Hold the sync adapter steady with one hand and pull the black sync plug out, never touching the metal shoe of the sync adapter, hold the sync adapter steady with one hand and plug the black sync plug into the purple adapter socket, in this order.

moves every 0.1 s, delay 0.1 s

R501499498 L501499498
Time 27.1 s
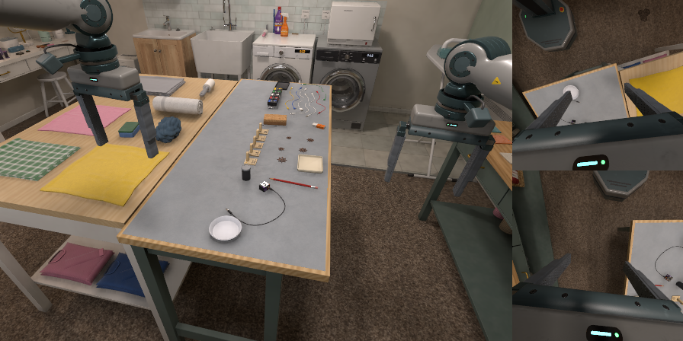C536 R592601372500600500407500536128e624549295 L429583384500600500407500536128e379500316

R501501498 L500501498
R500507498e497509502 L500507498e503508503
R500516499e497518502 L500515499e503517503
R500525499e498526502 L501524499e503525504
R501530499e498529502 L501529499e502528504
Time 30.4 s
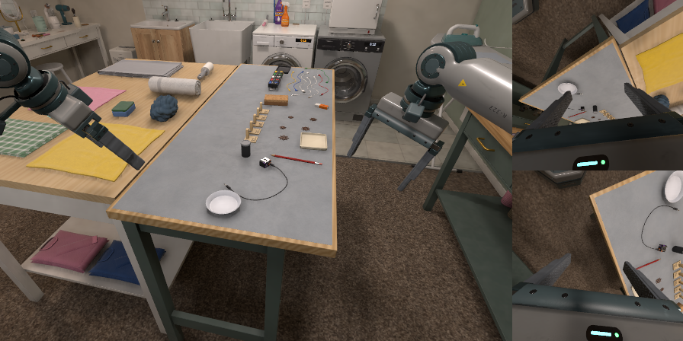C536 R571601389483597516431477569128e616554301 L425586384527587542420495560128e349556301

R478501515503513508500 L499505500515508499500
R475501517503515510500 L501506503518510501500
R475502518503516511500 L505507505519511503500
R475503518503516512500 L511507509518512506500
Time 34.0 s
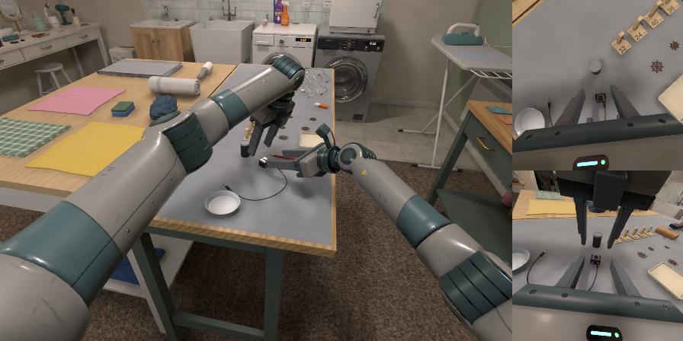C536 R515621431435541564570499571062e584598306 L503619441476594524570500572062e465565359

R500499498
hold
L500499498
hold
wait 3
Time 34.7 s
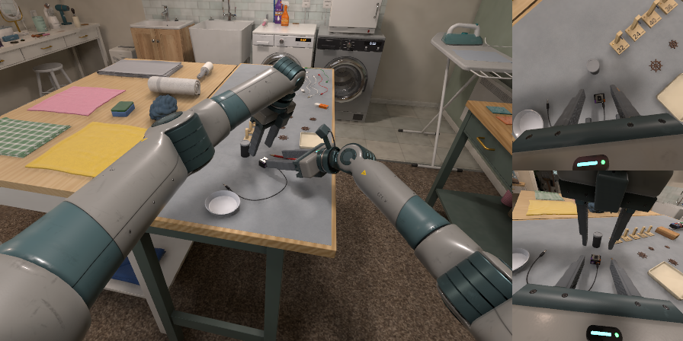C536 R515621431435541564570499571062e584598306 L503620441476594524571500571062e466565359

R500498497 L500498497
R500497496 L500498496
R501497496 L500498496
L500498496
hold
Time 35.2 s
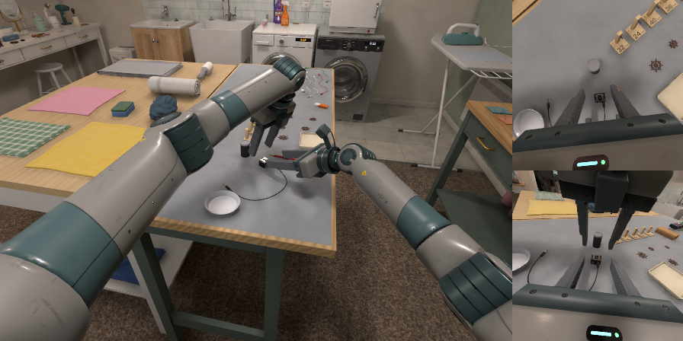C536 R515621430435541564570499571062e585598305 L503619441476594524571500571062e465565359

hold
hold
R500500500500501501486 L502501497500500500495
R499502502500501501472 L503505496501500500491
R497506505 L505511495
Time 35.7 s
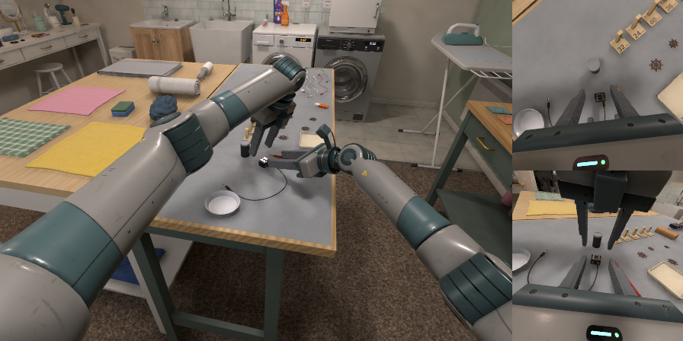C536 R515621431435541565571500571039e585598305 L504620441476594524571500571053e465565359

R495510508500500500486 L505517495500500500496
R494513508 L504519496
R493513507 L503518496500501500495
R495511504 L502515496
